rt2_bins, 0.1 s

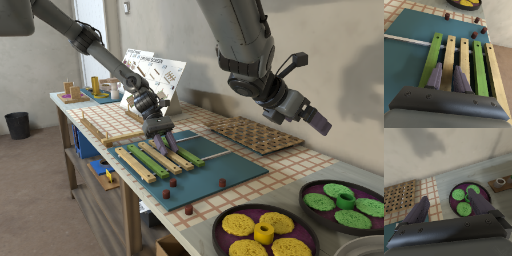R 600 -396 209, 82 -6 -57, -8 -100 0, 94. L 424 -25 32, 5 -78 -62, -100 -6 0, 31. Base. Camera 50 -813 418, 48 81 -33, 86 -50 0

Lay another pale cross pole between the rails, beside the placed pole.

0 128 128 128 128 128 128 0 128 128 128 128 128 128 255 128 128 128
